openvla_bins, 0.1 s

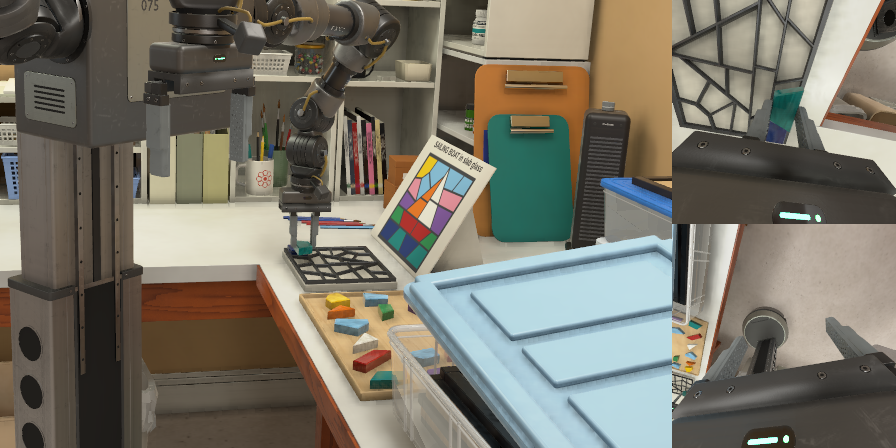R -144 -71 1055, -5 97 25, -59 18 -79, 110. L -73 39 2225, -5 97 26, -97 2 -24, 33. Base. Camera 673, 5 -97 -25

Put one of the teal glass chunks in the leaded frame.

128 128 128 128 128 128 255 128 130 129 128 128 128 1 128 128 128
